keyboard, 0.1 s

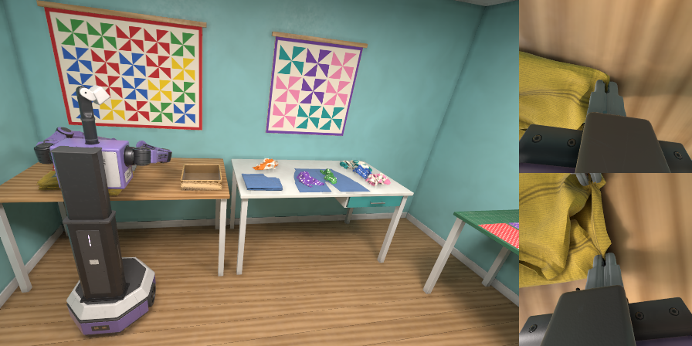R -946 860 1869, -39 91 -12, -18 5 98, 4. L -1064 865 1847, 2 100 -5, -16 5 99, 4. Base. Camera 881, 4 39 92, 100 -9 0

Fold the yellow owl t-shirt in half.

R> r2 s1 z3 L> r2 s1 z2
